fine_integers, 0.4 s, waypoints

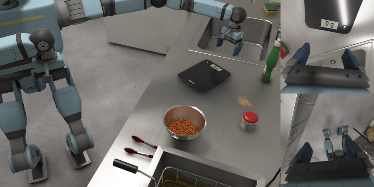R 503 89 261, 0 0 -100, 0 -100 0, 94. L 383 940 105, 3 -14 -99, -96 -27 0, 94. Camera 1401 62 956, -69 28 -67, 38 92 -1
50347,8948,26059,-31413,8,-1,9400,38337,93951,10452,24256,-18440,1695,9400

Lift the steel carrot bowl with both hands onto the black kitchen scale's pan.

50330,8967,26067,-31415,7,5,9400,38586,93440,5298,24309,-18451,1683,9400
